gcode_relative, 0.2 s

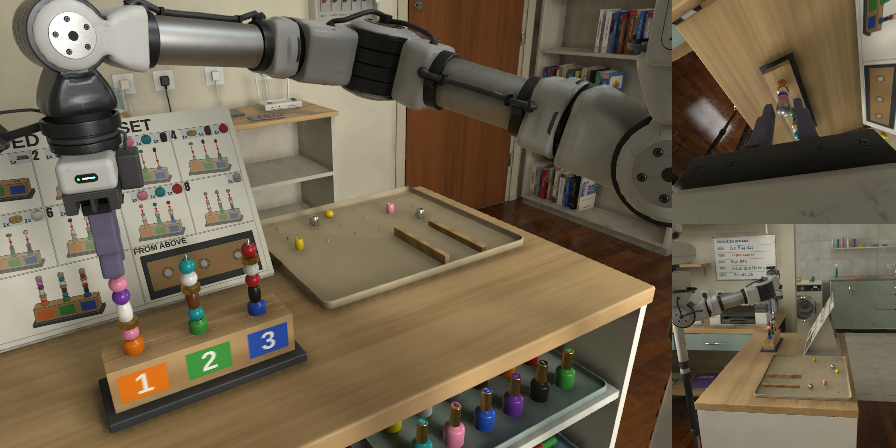R 536 486 183, 2 -1 -100, 99 -16 2, 27. Base. Camera -18 516 426, 81 -44 -39, -49 -87 -3

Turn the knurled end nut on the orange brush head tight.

G91 G1 X0.1 Y-0.6 Z-0.7 A-0.3 B0.4 C23.7 S27.2
